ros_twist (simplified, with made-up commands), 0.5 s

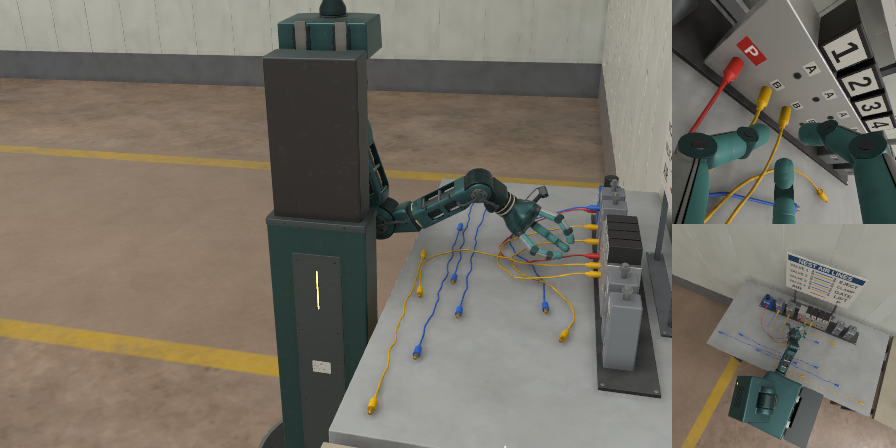R 42 -537 96, -32 -84 -44, -89 10 45, 31, tips 0 -23 152, 21 12 152, -20 12 152. Base. Camera -1620 -495 874, 87 27 -40, 28 -96 -4

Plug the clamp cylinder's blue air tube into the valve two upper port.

twist: {linear: {x: -0.064, y: 0.033, z: 0.030}, angular: {x: 0.08, y: -0.05, z: -0.69}}
gripper: {position: 0.031}
thumb: {thumb_x: 0.000, thumb_y: 0.000, thumb_z: 0.000}
index: {index_x: 0.000, index_y: 0.000, index_z: 0.000}
middle: {middle_x: 0.000, middle_y: 0.000, middle_z: 0.000}
cmd_vel: {linear: {x: 0.000, y: 0.000}, angular: {z: 0.000}}
